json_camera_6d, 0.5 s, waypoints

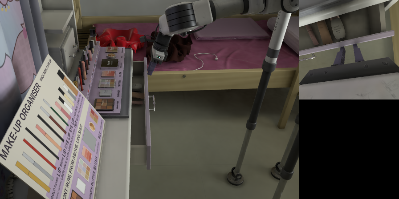R 2 -137 1434, -35 77 53, -3 -58 82, 26. Base. Camera 804, 2 -81 -58
{"arm": {"position": [0.002, -0.137, 1.434], "rotation": [-0.937, -0.267, -0.223, -0.030, -0.577, 0.816], "gripper": 0.026}, "base": [0.000, 0.000, 0.000]}

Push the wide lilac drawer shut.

{"arm": {"position": [-0.050, -0.136, 1.431], "rotation": [-0.936, -0.272, -0.225, -0.028, -0.578, 0.816], "gripper": 0.026}, "base": [0.000, 0.000, 0.001]}
